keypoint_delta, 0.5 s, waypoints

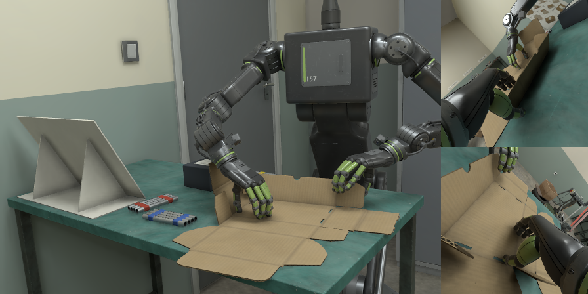R 57 384 1087, 1 100 -1, 83 -2 -56, 64, tips 16 8 124, 20 93 125, 5 83 124, -12 82 122, -27 84 109. L 315 360 1116, -44 89 -15, 86 46 23, 60, tips 15 -9 125, 21 -84 125, 4 -85 126, -12 -85 121, -27 -83 111. Base. Camera 399, -1 19 98, 100 6 0

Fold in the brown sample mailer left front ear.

R503518500504497500481504516t499518499i501488501m499499501r500500500l500500500 L494499488505501503496498501t500500500i500501500m500500500r500500500l499496499 B500500500
